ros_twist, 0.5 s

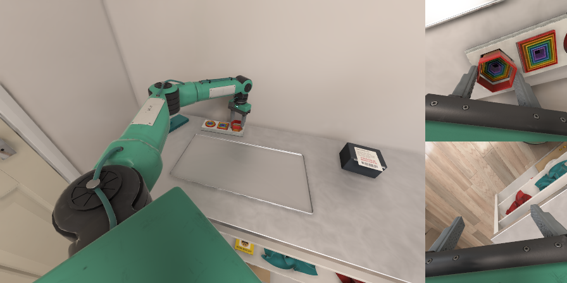R 430 -444 265, 0 0 -100, 0 100 0, 110. L 696 508 62, -1 1 -100, -6 100 1, 59. Base. Head 48 41. Camera 111 63 547, 51 56 -66, 74 -67 0

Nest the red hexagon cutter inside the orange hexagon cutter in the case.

right_twist: {linear: {x: 0.000, y: 0.000, z: 0.000}, angular: {x: 0.00, y: 0.00, z: 0.00}}
right_gripper: {position: 0.110}
left_twist: {linear: {x: 0.002, y: -0.002, z: -0.015}, angular: {x: -0.01, y: -0.01, z: -0.02}}
left_gripper: {position: 0.055}
cmd_vel: {linear: {x: 0.000, y: 0.000}, angular: {z: 0.000}}
head: {pan: 0.00, tilt: 0.00}
